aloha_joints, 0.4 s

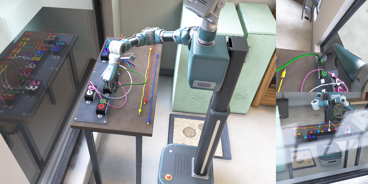R joints 66 29 -65 103 78 -68 3, 485 82 180, -13 8 -99, 40 92 3, 1, tips 15 36 124, 16 59 125, 7 45 62, -10 43 56, -22 42 51. Torso joints 742. Base. Camera 196 1061 1120, 12 -72 -69, -99 -16 0
[1.144, 0.498, -1.131, 1.806, 1.366, -1.186, 0.056, 0.01, 0.015, 0.036, 0.124, 0.016, 0.059, 0.125, 0.007, 0.045, 0.062, -0.010, 0.043, 0.056, -0.022, 0.042, 0.051, 0.742, 0.000, 0.000, 0.000]

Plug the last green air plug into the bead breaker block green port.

[1.045, 0.589, -1.044, 1.780, 1.354, -1.090, 0.349, 0.00, 0.017, 0.048, 0.121, 0.018, 0.046, 0.121, 0.007, 0.044, 0.063, -0.010, 0.043, 0.056, -0.022, 0.042, 0.051, 0.742, 0.000, 0.000, 0.000]
